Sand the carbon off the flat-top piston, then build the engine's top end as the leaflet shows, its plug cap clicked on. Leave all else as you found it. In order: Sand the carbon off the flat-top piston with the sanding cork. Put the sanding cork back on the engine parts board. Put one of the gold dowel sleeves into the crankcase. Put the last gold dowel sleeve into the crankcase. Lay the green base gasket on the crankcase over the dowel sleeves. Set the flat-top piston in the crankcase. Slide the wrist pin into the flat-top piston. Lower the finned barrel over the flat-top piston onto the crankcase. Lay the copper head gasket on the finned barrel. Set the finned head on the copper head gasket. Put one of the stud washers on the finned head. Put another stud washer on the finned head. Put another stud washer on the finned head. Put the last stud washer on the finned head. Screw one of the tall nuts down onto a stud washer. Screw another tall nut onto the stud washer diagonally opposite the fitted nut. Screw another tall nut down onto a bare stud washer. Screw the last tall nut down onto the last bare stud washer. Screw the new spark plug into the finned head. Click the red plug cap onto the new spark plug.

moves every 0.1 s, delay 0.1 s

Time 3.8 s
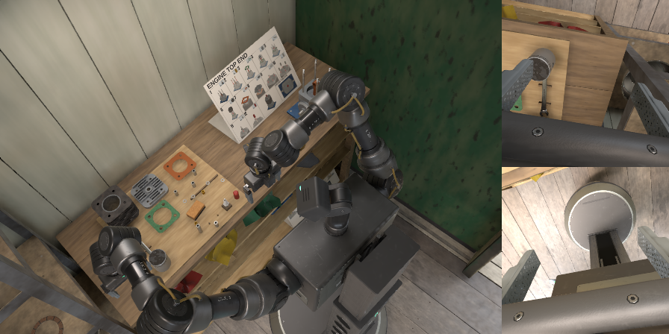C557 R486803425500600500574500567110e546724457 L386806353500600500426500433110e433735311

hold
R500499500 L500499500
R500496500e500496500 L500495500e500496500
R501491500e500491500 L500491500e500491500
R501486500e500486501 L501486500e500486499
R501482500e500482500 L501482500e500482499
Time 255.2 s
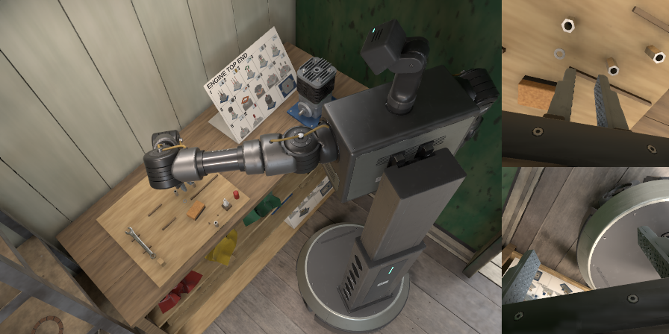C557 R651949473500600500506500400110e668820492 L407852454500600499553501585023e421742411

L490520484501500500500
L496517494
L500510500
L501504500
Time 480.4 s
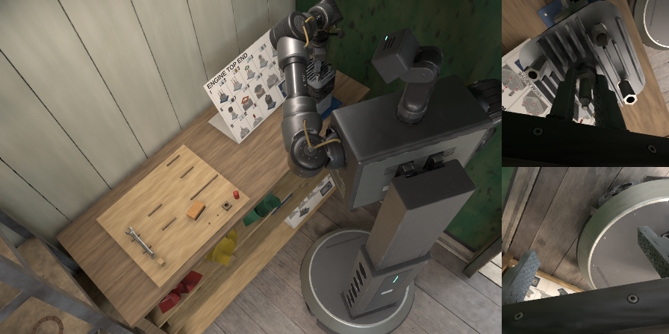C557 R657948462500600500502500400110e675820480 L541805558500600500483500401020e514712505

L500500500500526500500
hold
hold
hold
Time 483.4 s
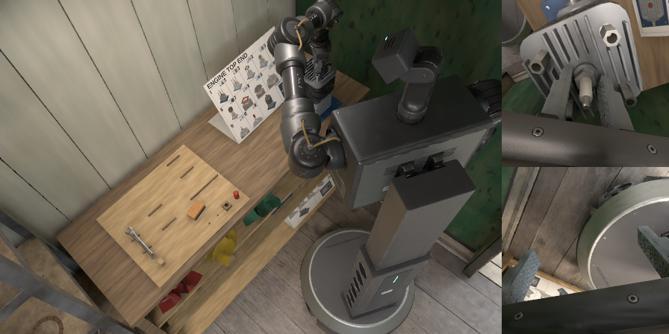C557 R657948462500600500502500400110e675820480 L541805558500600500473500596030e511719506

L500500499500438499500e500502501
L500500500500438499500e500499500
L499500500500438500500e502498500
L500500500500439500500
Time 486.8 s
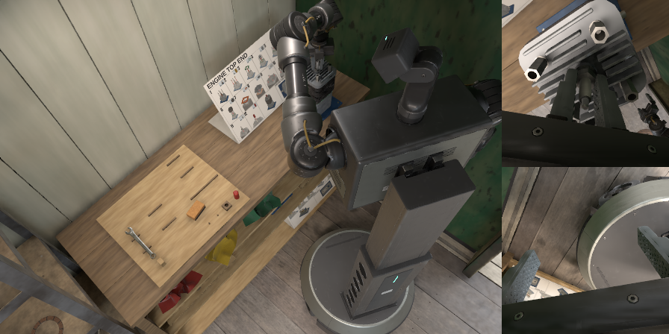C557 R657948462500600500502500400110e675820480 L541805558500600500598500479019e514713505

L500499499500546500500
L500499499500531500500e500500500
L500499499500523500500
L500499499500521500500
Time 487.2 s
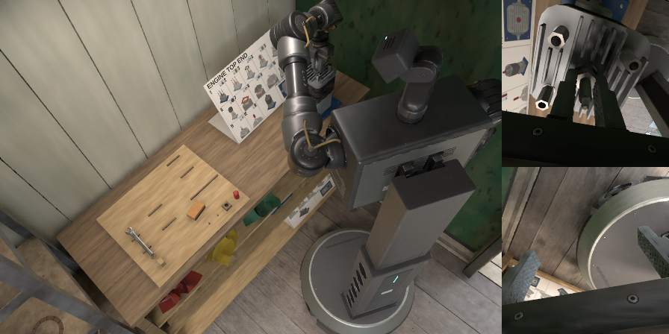C557 R657948462500600500502500400110e676820480 L541805558500600500570500429019e514713505

L500499499500521500500e499500500
L500499499500521500500
L500499500500522499500
L500500499500496500500
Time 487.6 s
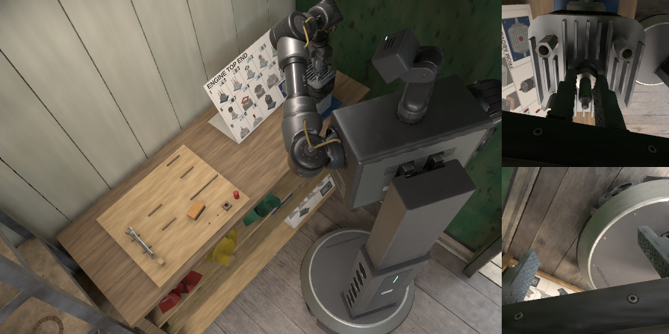C557 R657948462500600500502500400110e675820480 L541805558500600500552500415020e514713505

hold
hold
hold
hold
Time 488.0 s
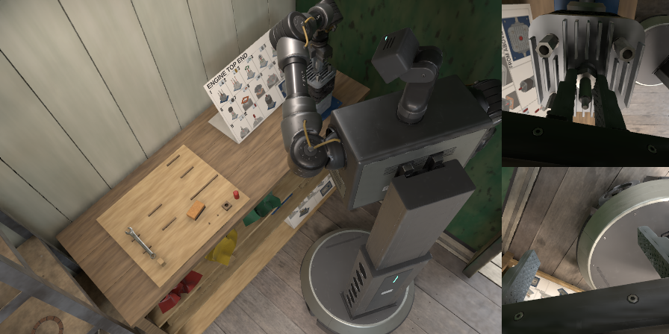C557 R657948462500600500502500400110e675820480 L541805558500600500555500417019e514713505

L499500499500501500515
hold
hold
hold
L500496500
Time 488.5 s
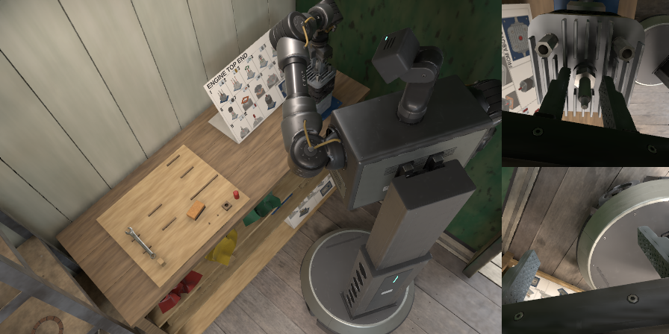C557 R657948462500600500502500400110e675820480 L541805557500600500555500416034e513713505

L500486501
L499473500
L496458497
L488457490
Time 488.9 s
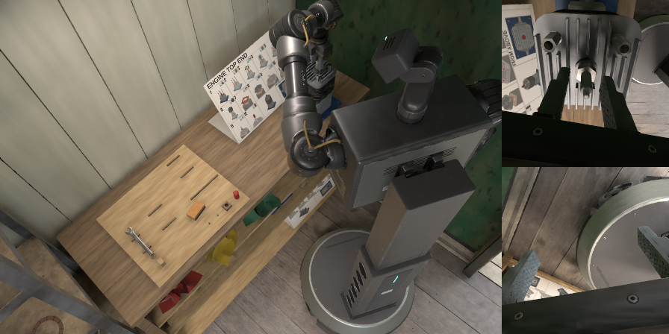C557 R657948462500600500502500400110e675820480 L541798558500600500555500416034e513706503

L471479477
L457505467500501500500
L451522463
L453528462499501500500
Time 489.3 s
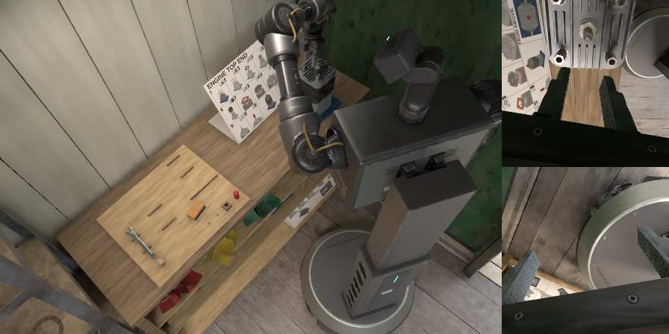C557 R657948462500600500502500400110e675820480 L529792547499600501554501416034e493700497

L456531461499501500500e449508485
L459531461
L460530460500502500500
L459531459
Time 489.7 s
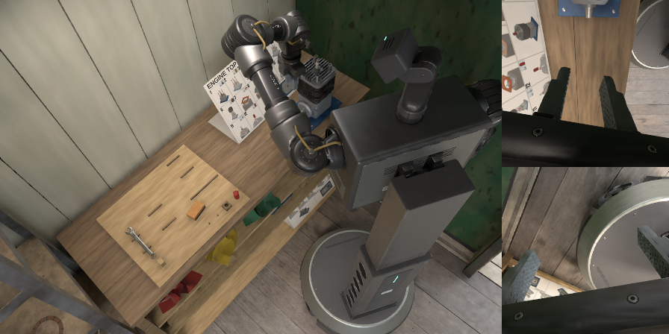C557 R657948462500600500502500400110e676820480 L511805531499600500553501415034e473705489

L458531459e451525477
L459530458499501500500e451529474
L460529458e452533470
L461529457500502500500e454534465
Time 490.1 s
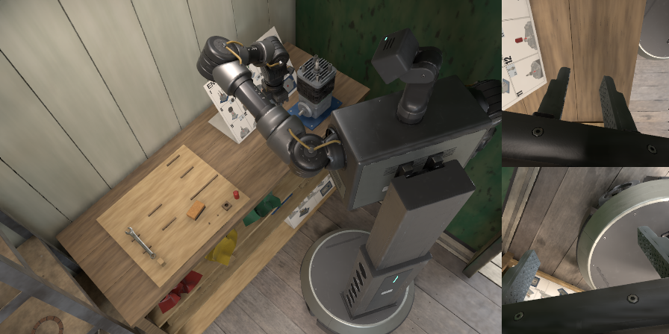C557 R657948462500600500502500400110e676820480 L495817513500600500551500414034e453716478

L461529455e455535459
L461528454500501500500e460530456
L462527454500501500500e464530452
L463526453e468528449
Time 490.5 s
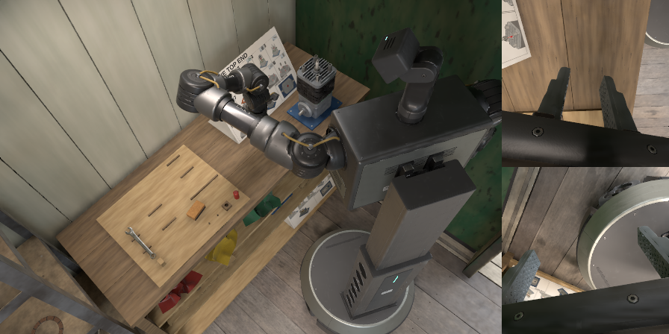C557 R657948462500600500502500400110e676820480 L481828496500600500550500413034e440726464

L463525452499501500500e470524443
L465524451500502500500e475523439
L466525449e479523435
L468523450e485516438
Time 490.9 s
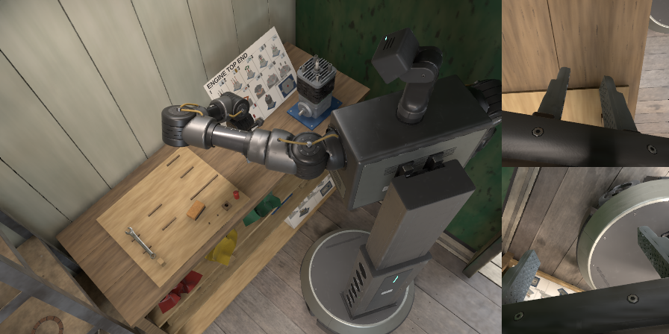C557 R657948462500600500502500400110e675820480 L466840473500600500547500412034e427739434

L471520453
L479517460500501500500
L489513470e499508467
L496510480e500506480
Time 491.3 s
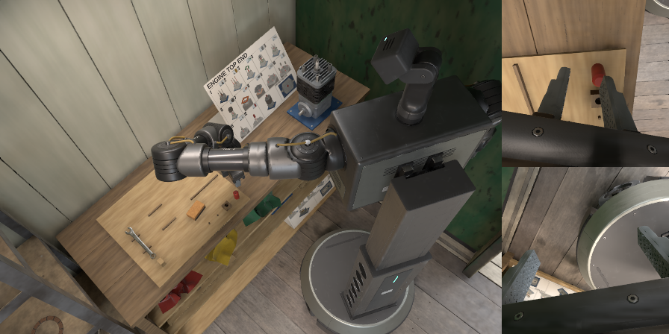C557 R657948462500600500502500400110e676820480 L456848455500600500547500412034e425743414

L499505491e500503491
Le500500498
hold
hold
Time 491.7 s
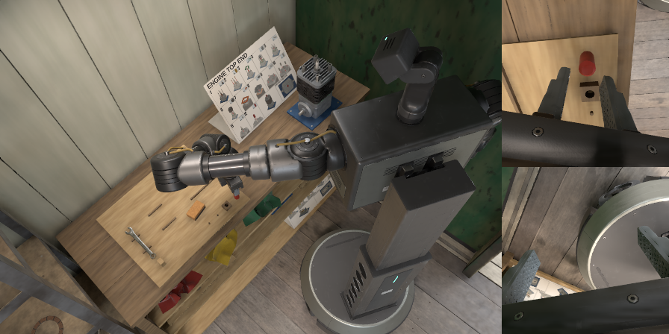C557 R657948462500600500502500400110e675820480 L455849451500600500547500411034e425743412

L502507499
L503514499
L502520499
L501521500
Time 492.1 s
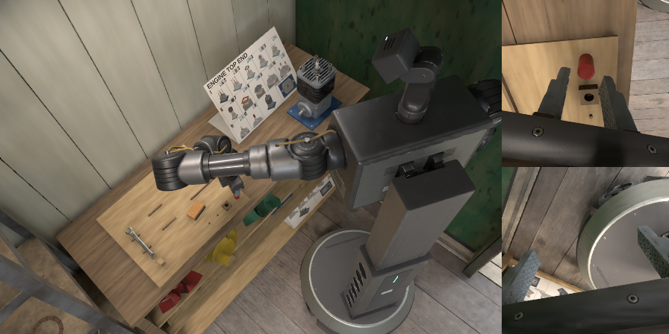C557 R657948462500600500502500400110e675820480 L456853451500600500547500411034e425745414

L500518500
L500513500
L500506500
hold
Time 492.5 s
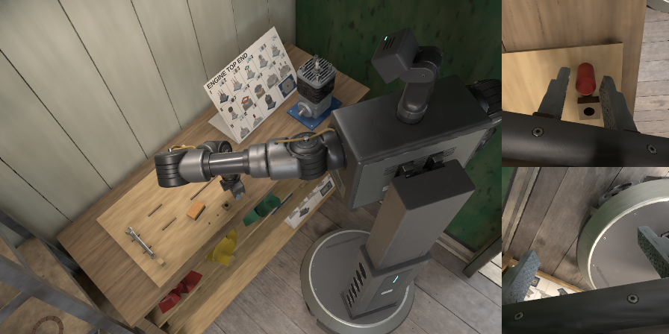C557 R657948462500600500502500400110e675820480 L456860451500600500547500412034e425748417

hold
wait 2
L500500500500499500480
hold
hold
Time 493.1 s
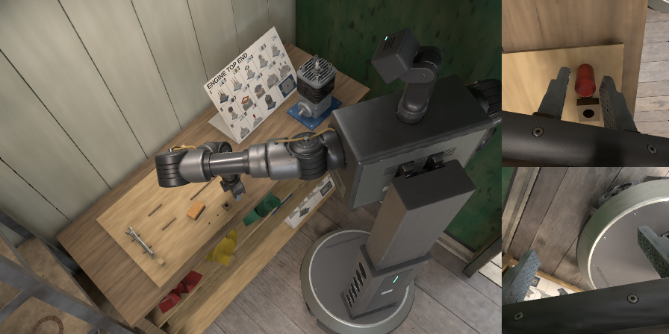C557 R657948462500600500502500400110e675820480 L456860451500600500547500412021e425748416

hold
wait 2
L500494501500500500494
L501484501
L507473507
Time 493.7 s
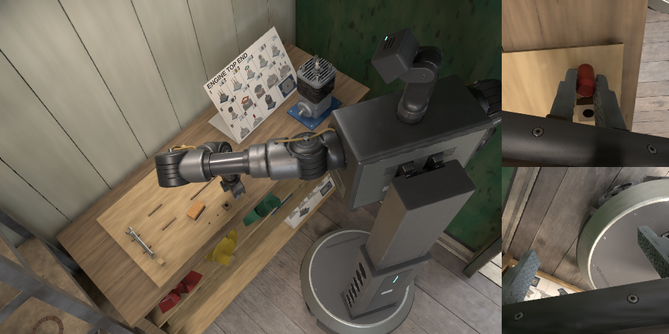C557 R657948462500600500502500400110e675820480 L456858451500600500547500412019e425747415

L516464517
L525461528
L532462537
L536466542
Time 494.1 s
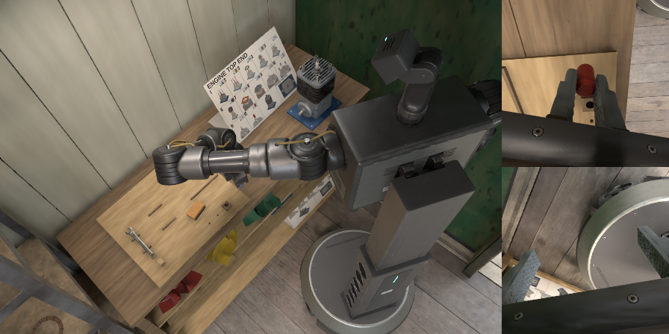C557 R657948462500600500502500400110e675820480 L461846457500600501547501412019e425744420

L537469543e515484563
L537471543
L538471543
L538472543
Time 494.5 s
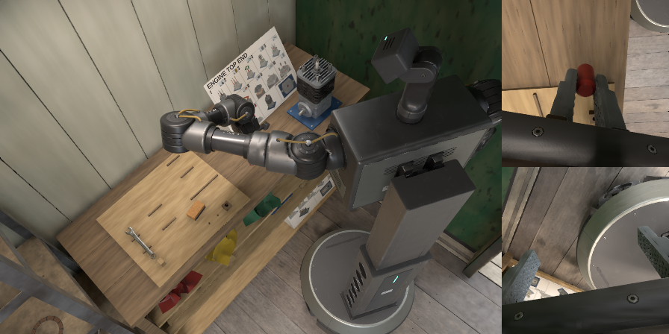C557 R657948462500600500502500400110e676820480 L477832478500600500547500412019e432736450

L538472544e534470555
L538473544e536467550
L538472544e536471543
L538473542e536478537
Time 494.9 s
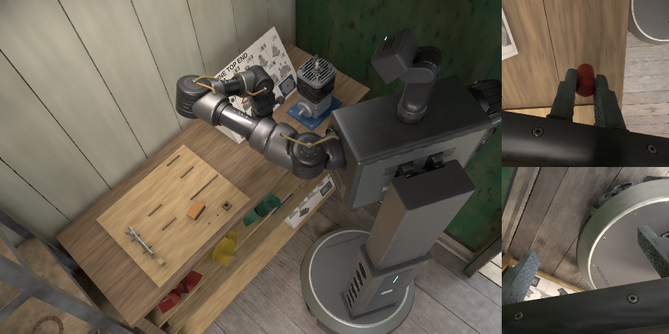C557 R657948462500600500502500400110e676820480 L492820496500600500547500412019e446725471

L537472542e540471534
L536472542e544469531
L537471543
L537471543
